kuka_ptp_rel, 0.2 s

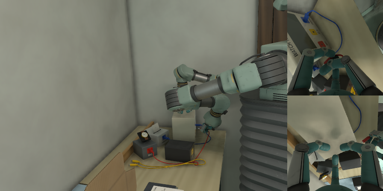R joints 64 -4 -45 60 96 -142 -56, 590 -1 170, 0 0 -100, -90 43 0, 29, tips 0 -23 133, 19 11 133, -20 12 132. L joints 71 18 -108 118 55 -90 160, 447 -22 83, 49 -23 -84, -84 -38 -39, 15, tips 0 -28 100, 9 -3 132, -9 -3 131. Torso joints 431. Base. Camera -282 1076 625, 73 -65 -24, -68 -73 -8

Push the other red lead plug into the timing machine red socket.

R: PTP_REL {A1 -0.30, A2 -0.24, A3 0.18, A4 -0.74, A5 -1.53, A6 1.23, A7 -1.44}
R: GRIP(28.7)
L: PTP_REL {A1 -2.23, A2 -2.29, A3 2.26, A4 -8.20, A5 0.90, A6 6.80, A7 -8.42}
L: GRIP(0.6)
SET_torso({t1 0.8})
